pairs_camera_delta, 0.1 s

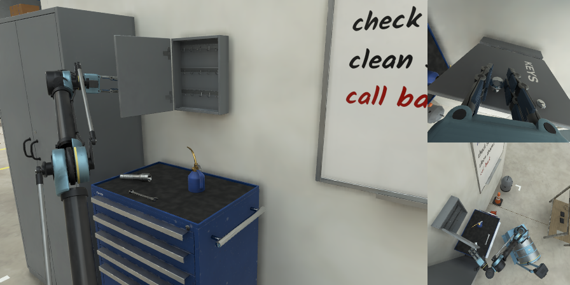R -432 -267 1451, 88 -4 48, 7 -98 -20, 33. Camera 577, -1 -97 -25

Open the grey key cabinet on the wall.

position x=-1 y=+0 z=+0 rotation rx=+0.0 ry=+0.1 rz=+0.1 grip=+17
